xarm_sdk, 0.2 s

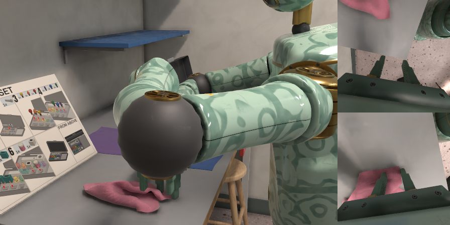R 411 49 14, 1 0 -100, -96 26 -1, 36. L 368 242 131, 0 0 -100, -100 1 0, 45. Base. Camera 135 863 469, 30 -91 -27, -95 -31 -1
right.set_servo_cartesian([410.9, 49.3, 13.8, -179.2, 0.0, -105.3])
right.set_gripper_position(281)
left.set_servo_cartesian([368.4, 242.4, 131.0, 179.8, 0.1, -90.3])
left.set_gripper_position(346)
base.move(0.0, 0.0, 0.0)

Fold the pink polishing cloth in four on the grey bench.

right.set_servo_cartesian([412.5, 48.6, 11.3, -179.7, -0.2, -105.3])
right.set_gripper_position(203)
left.set_servo_cartesian([368.9, 242.5, 130.9, 179.8, 0.1, -90.3])
base.move(0.1, 0.2, 0.0)
